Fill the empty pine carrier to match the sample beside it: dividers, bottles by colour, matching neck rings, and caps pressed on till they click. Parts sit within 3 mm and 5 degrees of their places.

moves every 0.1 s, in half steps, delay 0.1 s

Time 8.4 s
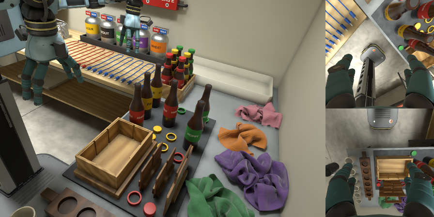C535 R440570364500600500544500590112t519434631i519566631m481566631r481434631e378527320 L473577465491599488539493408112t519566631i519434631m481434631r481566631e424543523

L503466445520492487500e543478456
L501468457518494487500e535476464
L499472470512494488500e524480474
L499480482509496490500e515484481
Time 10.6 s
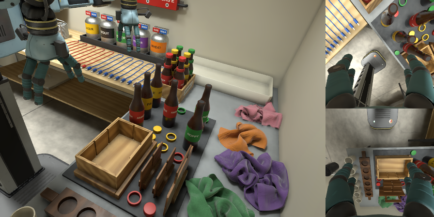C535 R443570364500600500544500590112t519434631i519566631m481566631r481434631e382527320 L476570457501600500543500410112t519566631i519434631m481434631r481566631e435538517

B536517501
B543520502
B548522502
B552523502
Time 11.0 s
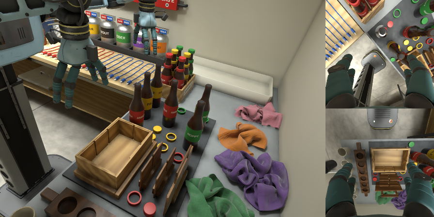C535 R463570364500600500543500590112t519434631i519566631m481566631r481434631e402527320 L496571457500600500543500410112t519566631i519434631m481434631r481566631e454538517

B553524502
B553524502
B550522502
B546520502
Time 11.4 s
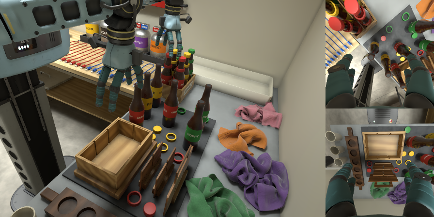C535 R488570364500600500543500590112t519434631i519566631m481566631r481434631e426527320 L520571457500600500544500410112t519566631i519434631m481434631r481566631e477538517

B539518501
B532515501
B523511501
B514506501
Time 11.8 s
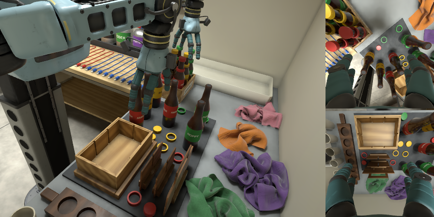C535 R504570364500600500542500591112t519434631i519566631m481566631r481434631e442527319 L536571458500600500544500410112t519566631i519434631m481434631r481566631e492538517

hold
hold
hold
hold
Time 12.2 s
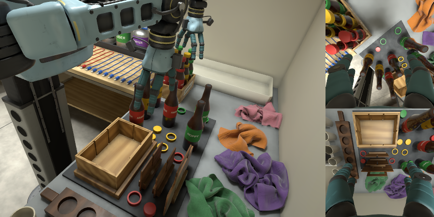C535 R504570364500600500542500591112t519434631i519566631m481566631r481434631e443527319 L536570458500600500544500410112t519566631i519434631m481434631r481566631e493538517

hold
hold
hold
hold
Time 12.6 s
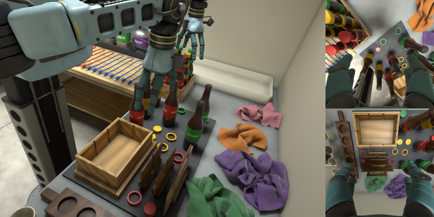C535 R505570364500600500542500591112t519434631i519566631m481566631r481434631e444527320 L537571458500600500544500410112t519566631i519434631m481434631r481566631e493538517

R495510497500514500500t500503500i500497500m500497500r500503500 L494498487
R497526494500528500500t500512500i500488500m500488500r500512500 L495500470
R501548492500550500500 L496506440
R502564489500564500500t500511500i500489500m500489500r500511500 L497510411
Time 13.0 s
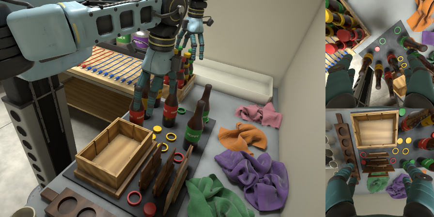C535 R505573364500600500553500585097t519444631i519557632m481557632r481443632e443528319 L536571454500600500544500410112t519566631i519434631m481434631r481566631e495538515

R502574488500576500500t500511499i500490499m500490499r500510499 L495514387
R500578488500580498500t500511500i500489500m500489500r500511500 L493516371
R500580488500582498500t500511500i500489500m500489500r500511500e499526492 L492518366
R500580488500582498500t500512500i500488500m500488500r500512500 L491518362
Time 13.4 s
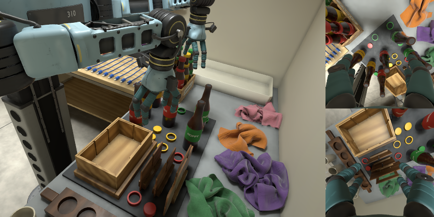C535 R506585362499600500582501557073t519456631i519545631m481545631r481455631e443533318 L536573436500600500544500410112t519566631i519434631m481434631r481566631e504538502

R500580488500582498500t500512500i500489500m500489500r500511500 L492518366500498498500
R500580490502582498500t500512500i500489500m500489500r500511500 L491518372
R500580490502582498500t500512500i500488500m500488500r500512500 L492514394
R500580490502582498500t500512500i500488500m500488500r500512500 L493512420
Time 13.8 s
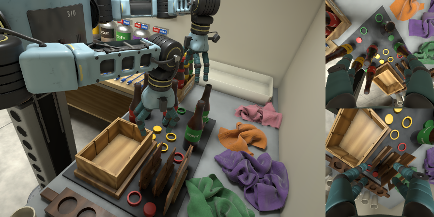C535 R506598361500600500599500516046t519471631i519533631m481533631r481467631e443537317 L536576417500600501545501411112t519566631i519434631m481434631r481566631e510537486

R500580490500582500500t500512500i500488500m500488500r500512500e505528503 L494506452
R501578492500580500500t500505500i500488500m500488500r500512500e505530503 Le503498481
R501572492500572500500t500505500i500494500m500494500r500506500e507526505
R499564494500560498500i500494500m500494500r500506500e503530504
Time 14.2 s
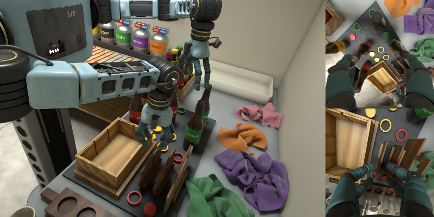C535 R507610359499600500597501474023t519481631i519520632m481520632r481480632e444542317 L535577411500600500545500411112t519566631i519434631m481434631r481566631e511537481

R499544496500540498500t500507498i500492497m500492497r500508497
Rt500501499i500498499m500498499r500502499
R498510498t500499500 L498500500
Ri500502501m500502501r500498501
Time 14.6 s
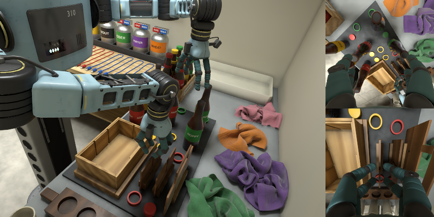C535 R507615358500600500591500458015t519484630i519516630m481516630r481484630e444545317 L535577410500600500545500411112t519566631i519434631m481434631r481566631e511537482

Rt500499501i500501501m500501501r500499501
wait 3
R496498501
hold
hold
R496498499
hold
hold
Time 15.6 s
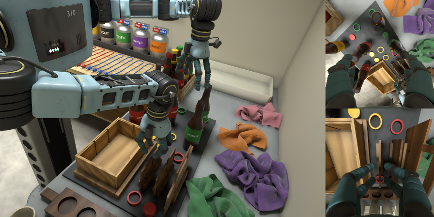C535 R507616358500600500591500458018t519483631i519517631m481517631r481483631e444545317 L535577411500600500545500411112t519566631i519434631m481434631r481566631e511537482

hold
hold
R498512500
R500524500500502500500
R498536500
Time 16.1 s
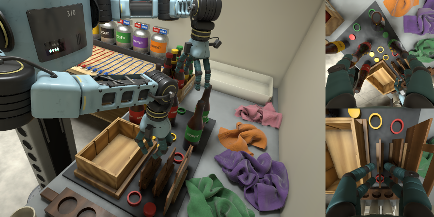C535 R507616358500600500591500458017t519483631i519517631m481517631r481483631e444545317 L535577411500600500545500411112t519566631i519434631m481434631r481566631e511537482

R498542500t500505500i500495500m500495500r500505500
R498540500
R498532500t500506500i500495500m500495500r500505500
R498522500t500506500i500495500m500495500r500505500
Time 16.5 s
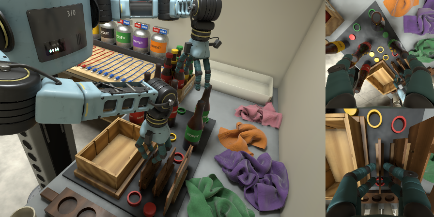C535 R507622358500600500590500457010t519487631i519513631m481513631r481487631e444549318 L535577411500600500545500411112t519566631i519434631m481434631r481566631e511537482

Rt500506500i500495500m500495500r500505500
Rt500506500i500495500m500495500r500505500
R496502501t500500499i500499500m500499500r500505500
Rt500506497i500493497m500492497r500506497
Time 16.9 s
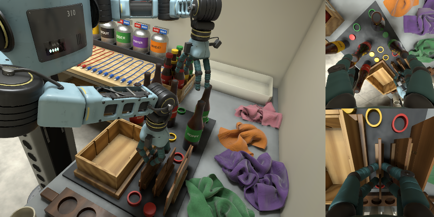C535 R507624358500600500590500457002t519492632i519510632m481510632r481491631e444549318 L535577411500600500545500411112t519566631i519434631m481434631r481566631e511537482

Rt500516492i500477488m500477488r500520489
Rt500524486i500466476m500465476r500532477
R498500500t500526484i500463472m500463472r500535474
R498496500
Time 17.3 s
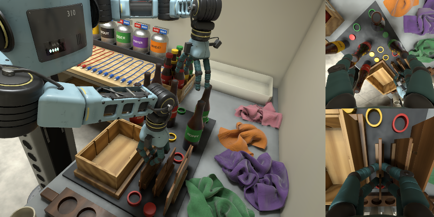C535 R507625358500600500590500457000t519494630i519508631m481508631r481494630e444549318 L535577411500600500545500411112t519566631i519434631m481434631r481566631e511537482

R498480500r500534474
R498456500
R494420501e496458490
R490394502
R478390504500496500500
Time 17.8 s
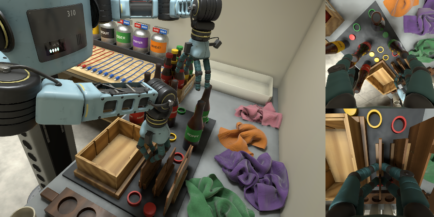C535 R507618359500600500590500457000t519494630i519508631m481508631r481494630e444545317 L535577411500600500545500411112t519566631i519434631m481434631r481566631e511538482

R468398505500490500500
R461422507500470502500
R457442507500450502500
R453460508498434502500
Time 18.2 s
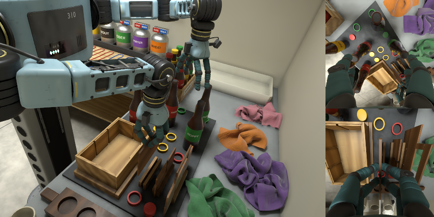C535 R502603359501600500593499464000t519494630i519508631m481508631r481494630e440539314 L535577411500600500545500411112t519566631i519434631m481434631r481566631e511538481

R449472511500426502500e479488481
R445482511498424502500e476488480
R443490511500422502500e479490483
R443496511500422502500
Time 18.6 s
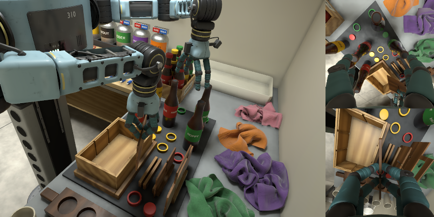C535 R495599361500600500600500502000t519494630i519508631m481508631r481494630e437537310 L535577411500600500545500411112t519566631i519434631m481434631r481566631e511537481

R443498511500422502500
R443500511498422502500
R443502511498422502500
R443504511500422502500
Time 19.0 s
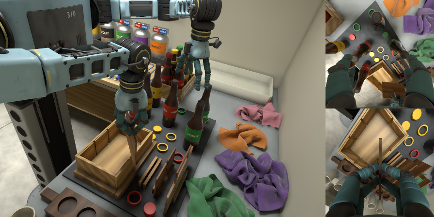C535 R487598362500600499591500542000t519494630i519508631m481508631r481494630e433537308 L535577411500600500545500411112t519566631i519434631m481434631r481566631e511537481

R443506511500422502500
R443506511500422502500
R445508511500426500500e482502489
R455512510500436500500e487502492
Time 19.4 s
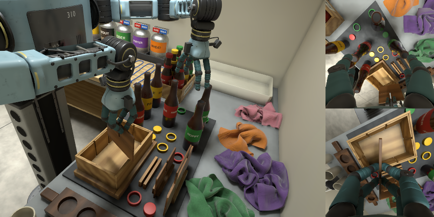C535 R478599364500600499566500575000t519494630i519508631m481508631r481494630e429538305 L535577411500600500545500411112t519566631i519434631m481434631r481566631e511537481

R465516508500452502500
R478514504500470502500
R488508502
hold
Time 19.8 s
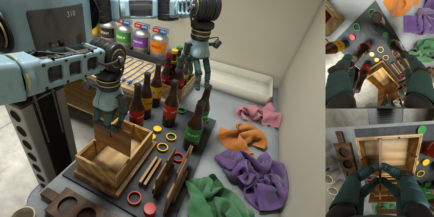C535 R473602365500600499544501590000t519494630i519508631m481508631r481494630e428538304 L535577411500600500545500411112t519566631i519434631m481434631r481566631e511537481

R496500501
hold
hold
R498502498502498500500
R498504498504498497500
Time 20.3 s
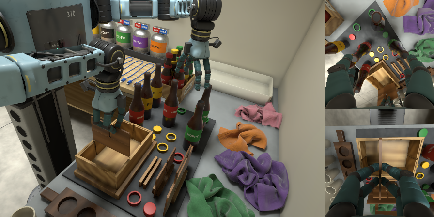C535 R473602365500600500543500590000t519494630i519508631m481508631r481494630e428539304 L535577411500600500545500411112t519566631i519434631m481434631r481566631e511537481

R498504498
R496504499
hold
hold
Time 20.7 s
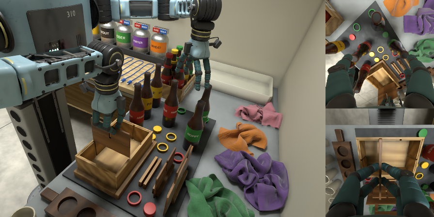C535 R473603365501600501542499591000t519494630i519508631m481508631r481494630e427539303 L535577410500600500545500411112t519566631i519434631m481434631r481566631e511537481

hold
R498502502500498500500
Rt500524485i500463472m500464472
R498506500
R498506500
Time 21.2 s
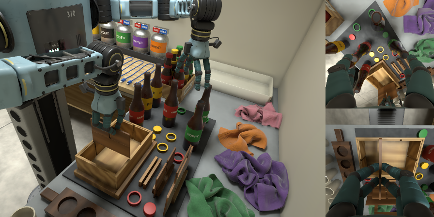C535 R473603365501600501542499591000t519494630i519508631m481508631r481493630e427539304 L535577410500600500545500411112t519566631i519434631m481434631r481566631e511537481

R498510500
R498512500
R498510500
hold
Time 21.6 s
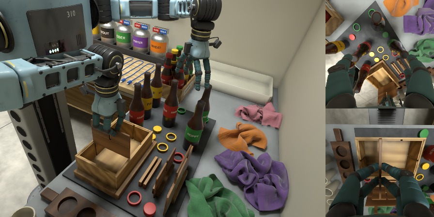C535 R473605365501600501542499591000t519494630i519508631m481508631r481493630e427540304 L535577410500600500545500411112t519566631i519434631m481434631r481566631e511537481

hold
hold
hold
R498510500
R498522500
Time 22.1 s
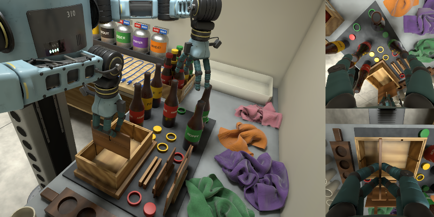C535 R473606365501600501542499591000t519494630i519508631m481508631r481493630e427541304 L535577411500600500545500411112t519566631i519434631m481434631r481566631e511537481

R498538500
R498548500
R498556500
R498560500
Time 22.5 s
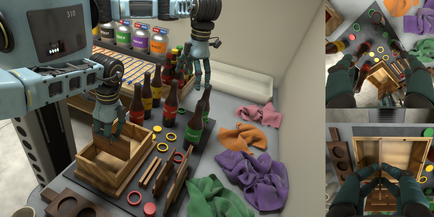C535 R473612365500600501542499591000t519494630i519508631m481508631r481493630e428544304 L535577410500600500545500411112t519566631i519434631m481434631r481566631e511537481

R498558500
R498550500
R498538500e505512503
R498526502t500518490i500470481m500471481r500527482
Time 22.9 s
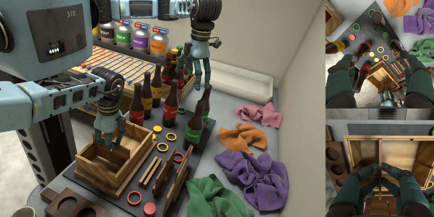C535 R473621365500600501542499591000t519494630i519508631m481508631r481493630e428548305 L535577410500600500545500411112t519566631i519434631m481434631r481566631e511537481

Rt500506497i500489495m500489495r500510495
Rt500499500i500501500m500501500r500499500
Rt500497500i500503500m500503500r500497500
Rt500495500i500505500m500505500r500496500
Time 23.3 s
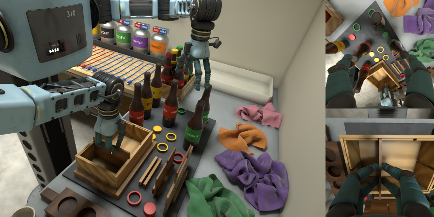C535 R473623365501600501542499591003t519492631i519511631m481510631r481491631e429548305 L535577410500600500545500411112t519566631i519434631m481434631r481566631e511537482

Rt500490500i500509500m500510500r500490500
Rt500491500m500508500
Rt500494500i500504500m500505500r500494500
Rt500498500m500501500
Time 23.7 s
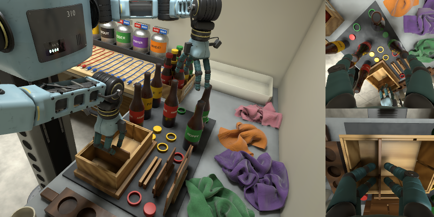C535 R473623365501600501542499591020t519482631i519518631m481518631r481482631e429548305 L535577411500600500545500411112t519566631i519434631m481434631r481566631e511537482

hold
hold
hold
R498480500500504500500
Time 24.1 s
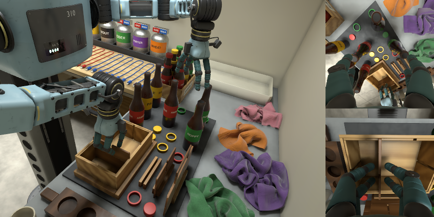C535 R473623365501600501542499591020t519482631i519518631m481518631r481482631e429548305 L535577410500600500545500411112t519566631i519434631m481434631r481566631e511537482

R502462500500512500500i500498500m500499500
R517450495500532498500t500504499i500493498m500493498r500506498
R537450490499552496500t500499500i500499500m500499500r500500501
R556460485497566494500t500504499i500493498m500493498r500506498
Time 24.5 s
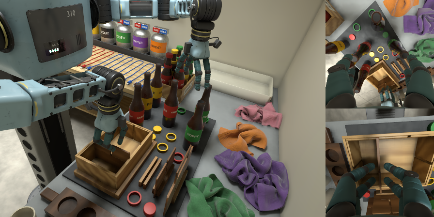C535 R475617364501600501553499585014t519484630i519514630m481514630r481485630e429546305 L535577411500600500545500411112t519566631i519434631m481434631r481566631e511537482

R570470482499574494500t500500501i500502501m500502501r500498501
R578480481499578494500e530494519
R580486481499580492500i500504501e530494519
R582492478501580492500e530496521
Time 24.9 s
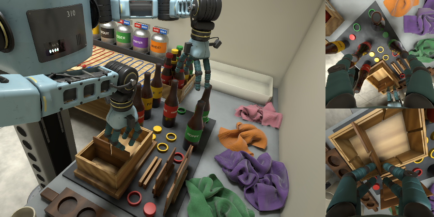C535 R487613361504600499582498557016t519484631i519515631m481516631r481484631e433545307 L535577410500600500545500411112t519566631i519434631m481434631r481566631e511537481

R582494478500580490500
R582498478500578490500
R582500480502578489500
R580502481502578489500
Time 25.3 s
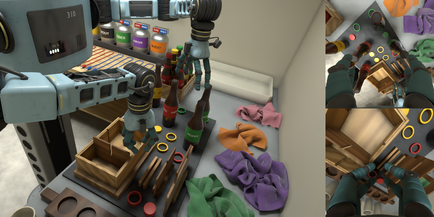C535 R500612358507600497598494518017t519484631i519517631m481516631r481483631e438545311 L535577411501600500545500411112t519566631i519434631m481434631r481566631e511537481

R580502481502578489500
R580504479504578487500
R576506479504576487500e532508535
R560512484504562489500
